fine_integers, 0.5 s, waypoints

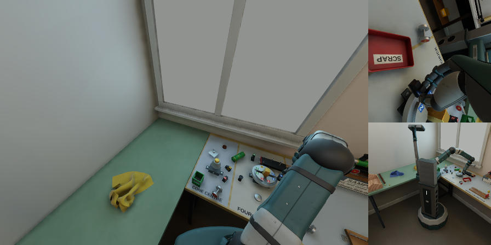R 370 -383 92, 27 27 -92, -92 36 -17, 10, tips 15 33 124, 23 59 124, 7 57 125. Base. Camera 27 170 744, 80 -2 -61, -3 -100 0
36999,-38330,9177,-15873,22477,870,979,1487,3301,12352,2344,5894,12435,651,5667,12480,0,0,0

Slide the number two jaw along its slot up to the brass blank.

37539,-37346,8864,-16018,22442,810,0,1682,4757,11901,2260,5164,12161,532,4851,12060,-3,0,-1
